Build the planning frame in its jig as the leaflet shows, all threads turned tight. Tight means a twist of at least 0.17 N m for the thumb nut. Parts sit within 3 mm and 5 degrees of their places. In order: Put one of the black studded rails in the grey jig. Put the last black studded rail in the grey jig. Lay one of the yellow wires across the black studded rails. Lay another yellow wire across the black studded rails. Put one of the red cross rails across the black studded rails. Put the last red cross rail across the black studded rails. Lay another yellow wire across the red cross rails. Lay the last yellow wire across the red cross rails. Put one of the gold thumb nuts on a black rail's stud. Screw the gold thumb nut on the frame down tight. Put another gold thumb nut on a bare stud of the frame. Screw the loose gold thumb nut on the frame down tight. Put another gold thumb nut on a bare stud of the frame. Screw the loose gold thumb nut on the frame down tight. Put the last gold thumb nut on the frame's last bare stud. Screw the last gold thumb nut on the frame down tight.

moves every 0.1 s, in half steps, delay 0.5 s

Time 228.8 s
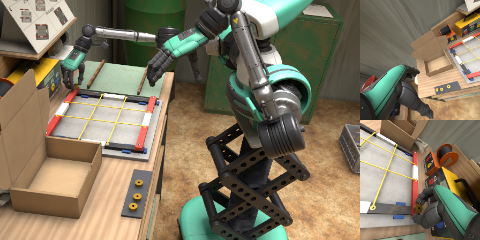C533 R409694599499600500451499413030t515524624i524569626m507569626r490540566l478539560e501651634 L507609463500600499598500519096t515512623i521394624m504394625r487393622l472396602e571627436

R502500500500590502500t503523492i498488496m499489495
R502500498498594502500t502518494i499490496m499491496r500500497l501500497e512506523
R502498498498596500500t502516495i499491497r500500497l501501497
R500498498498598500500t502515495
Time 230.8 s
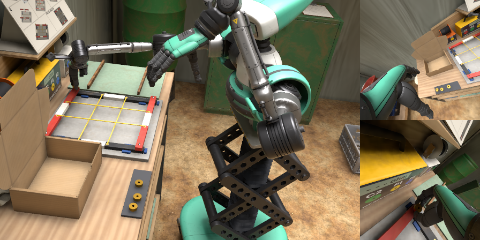C533 R409694599499600500468500595017t515530624i525561625m507563625r490543556l478541551e498647606 L507609463500600499598500519096t515512623i521394624m504394625r487393622l472396602e571627436

Rt501503499i500497499m500498499
R502498500500498500500t500501500i501500500m501500500
R502498500500494500500t500499500i500501500m500501500
R502498500500492500500t500499500i500502500m500502500
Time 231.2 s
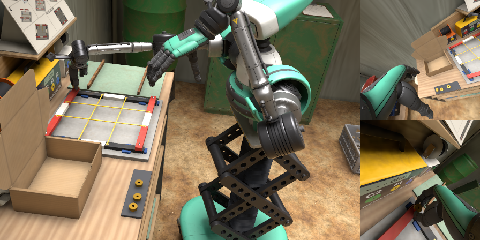C533 R409694599499600500468500595017t515530624i524562626m506563625r490543556l478541551e498647606 L507609463500600499598500519096t515512623i521394624m504394625r487393622l472396602e571627436

R500498500500484500500t500498500i499502500m499502500
R500500500500474500500t500497500i500502500m500503500
R500500500500454500500t500496500i500505500m500504500r500498504l500500502e504514582
R500500502500428500500r500499503l500499503
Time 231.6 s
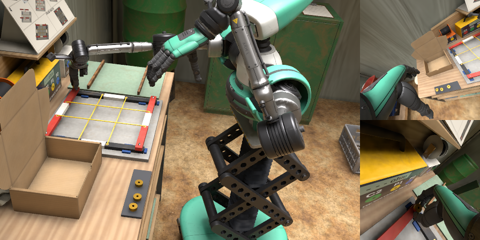C533 R409694598499600500467500594019t515529624i524563626m507564626r490543556l478541551e498647606 L507609463500600499598500519096t515512623i521394624m504394625r487393622l472396602e571627436

R502502504500408498500r500498507l501498506
R502500502498396498500i500500499r500500504
R502498500498390500500r500500504l500500503e533504594
R502498500500390500500r500500502l500500502
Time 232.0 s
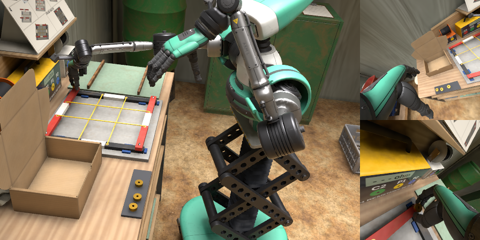C533 R409694598499600500452499588025t515527624i524566626m506567626r490543556l478541551e498650614 L507609463500600499598500519096t515512623i521394624m504394625r487393622l472396602e571627436

R500498502500392500500r500500502
R498500502498398500500e512500525
R496498502498406500500r500500501l501500501
R496496502498412500500r500499501
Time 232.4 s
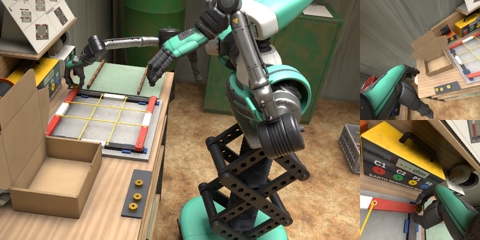C533 R409694599500600500407500536030t515524624i524569625m506569626r490541562l479539557e502653637 L507609463500600499598500519096t515512623i521394624m504394625r487393622l472396602e571627436

R498498500498420500500
R498500500498426500500r500499501l500500501
R500498500498440500500
R502498498500468502500
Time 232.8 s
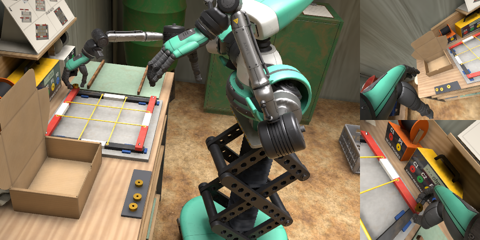C533 R409694599500600501408500460030t515524624i524569625m506569626r490541565l478539558e506653648 L507609463500600499598500519096t515512623i521394624m504394625r487393622l472396602e571627436

hold
hold
R500500502500500500500
hold
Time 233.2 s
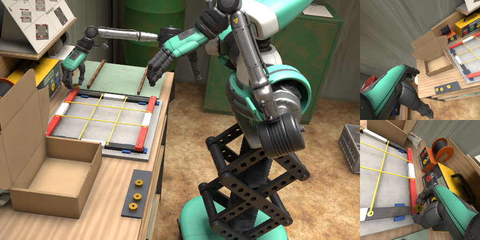C533 R409694599500600500445499416030t515524624i524569625m506569626r490540566l479539559e502652639 L507609463500600499598500519096t515512623i521394624m504394625r487393622l472396602e571627436

Rt500504500i500496500m500494499
R498498500500504500500
R498498500500508500500t500504500i500496500m500495500
R500500502500512500500t500504500i500496500m500497500
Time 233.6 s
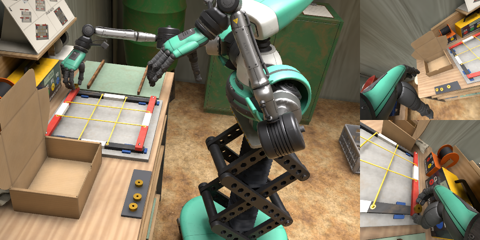C533 R409694599499600500452499412030t515524624i524569625m506569626r490540566l478539560e501651634 L507609463500600499598500519096t515512623i521394624m504394625r487393622l472396602e571627436

R500500502500530500500t500501500
R500500502500562500500t501513496i499495498m500494497r500500499l501500499
R502500500500584500500t503528489i498489496m499487494r500500497l501500497e529502566
R502500498498590500500t504533485i497485494m499485492e521502543
